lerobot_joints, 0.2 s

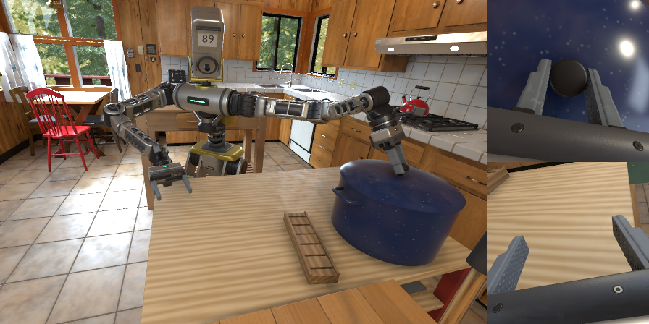R joints 79 10 -109 90 -18 -28 -74, 503 174 72, 55 79 -25, 82 -57 0, 88. L joints 95 99 -72 68 -119 82 33, 277 795 221, 21 53 -82, 93 -37 0, 35. Torso joints 396. Base. Camera 1018 631 482, -84 -36 -41, -42 91 5
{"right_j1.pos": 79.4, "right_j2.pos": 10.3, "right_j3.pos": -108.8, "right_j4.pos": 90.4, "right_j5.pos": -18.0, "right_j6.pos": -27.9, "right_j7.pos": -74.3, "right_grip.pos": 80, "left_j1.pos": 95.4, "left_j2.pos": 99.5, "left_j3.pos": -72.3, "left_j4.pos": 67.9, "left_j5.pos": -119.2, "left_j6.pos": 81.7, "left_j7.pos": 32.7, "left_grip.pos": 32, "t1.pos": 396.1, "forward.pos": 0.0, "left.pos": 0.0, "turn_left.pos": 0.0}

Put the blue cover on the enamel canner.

{"right_j1.pos": 79.4, "right_j2.pos": 10.3, "right_j3.pos": -108.8, "right_j4.pos": 90.4, "right_j5.pos": -18.0, "right_j6.pos": -27.9, "right_j7.pos": -74.3, "right_grip.pos": 80, "left_j1.pos": 95.3, "left_j2.pos": 99.5, "left_j3.pos": -72.5, "left_j4.pos": 67.9, "left_j5.pos": -119.0, "left_j6.pos": 81.5, "left_j7.pos": 32.8, "left_grip.pos": 53, "t1.pos": 396.1, "forward.pos": 0.0, "left.pos": 0.0, "turn_left.pos": 0.0}
